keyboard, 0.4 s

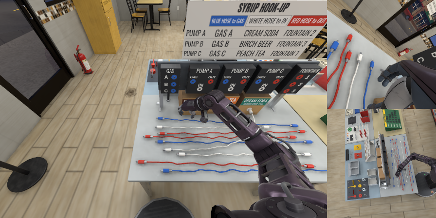R 122 518 413, 10 98 17, -89 2 46, 43, tips 13 11 105, 19 68 105, 5 67 105, -9 34 56, -18 32 50. Base. Head -9 49. Camera 660, 0 75 66, 100 0 0

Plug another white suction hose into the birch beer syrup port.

> a32 f12 k2 e13 j9 x1
